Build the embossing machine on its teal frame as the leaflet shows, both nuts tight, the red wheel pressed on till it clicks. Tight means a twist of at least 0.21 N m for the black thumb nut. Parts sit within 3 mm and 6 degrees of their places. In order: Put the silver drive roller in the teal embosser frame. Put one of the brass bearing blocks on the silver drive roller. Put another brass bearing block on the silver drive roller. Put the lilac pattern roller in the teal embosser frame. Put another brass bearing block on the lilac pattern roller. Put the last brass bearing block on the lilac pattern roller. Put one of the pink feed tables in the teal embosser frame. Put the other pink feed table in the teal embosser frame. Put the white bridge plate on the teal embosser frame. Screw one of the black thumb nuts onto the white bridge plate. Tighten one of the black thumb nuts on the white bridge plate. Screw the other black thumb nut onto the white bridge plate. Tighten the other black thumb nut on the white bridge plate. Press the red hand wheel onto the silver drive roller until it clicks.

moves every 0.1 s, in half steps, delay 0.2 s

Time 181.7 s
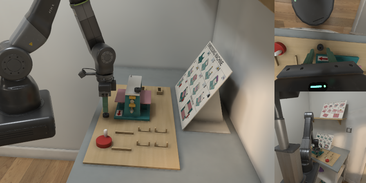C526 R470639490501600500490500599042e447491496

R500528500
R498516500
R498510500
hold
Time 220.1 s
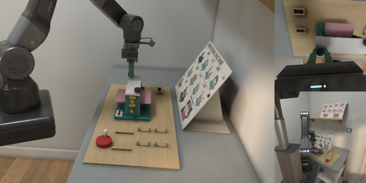C526 R496617529500600500507500400025e439490505

R498498498500606500500
R498498498500608500500
R498498500500608500500
R498498500500608500500
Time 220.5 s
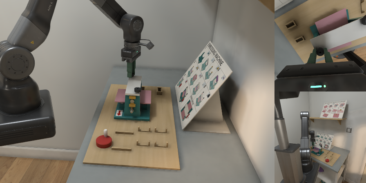C526 R496617529500600500454500411025e439489505

R498498500500608500500
R498498500500608500500
R498498500500608500500
R500498500500610500500
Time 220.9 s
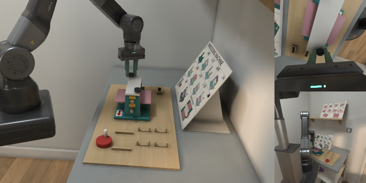C526 R496617529500600500404500474025e439489505

R500498500500610500500
R500498500500608500500
R500498500500608500500
R500498500500608500500
